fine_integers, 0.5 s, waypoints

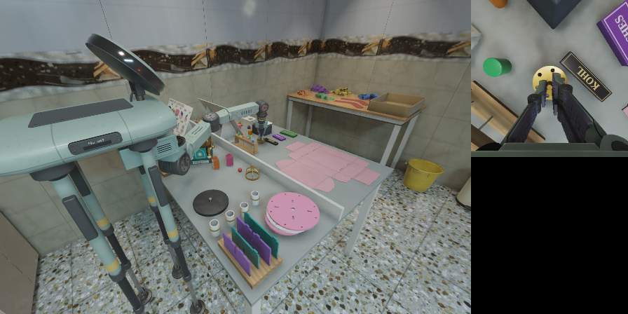R 922 151 50, 12 12 -98, 71 -70 0, 8. Base. Camera -2 -792 663, 51 70 -51, 79 -61 -4
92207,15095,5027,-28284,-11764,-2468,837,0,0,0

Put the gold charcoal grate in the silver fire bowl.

90565,15964,14605,-28099,-11914,-3305,683,1,9,0
